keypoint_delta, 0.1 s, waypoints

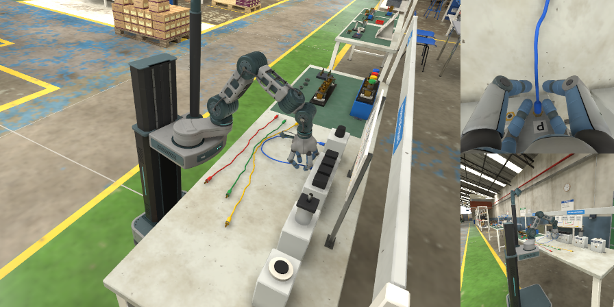R 386 797 1022, 19 98 5, 94 -20 27, 34, tips 0 -27 158, 27 0 158, 0 26 158, -26 0 157. Base. Camera 866, 5 60 80, 100 -8 0

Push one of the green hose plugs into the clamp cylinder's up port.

R480490509504499503496501501t500500500i500500500m500500500r499500500 B500500500
